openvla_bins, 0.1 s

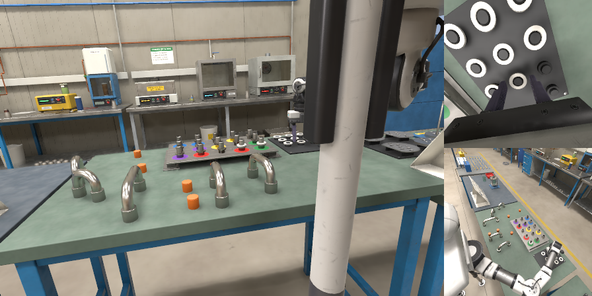R 342 -41 1040, 6 96 29, 100 -5 -6, 47. Base. Camera 313, -6 -96 -29

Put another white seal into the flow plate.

128 130 128 128 128 128 110 128 128 128
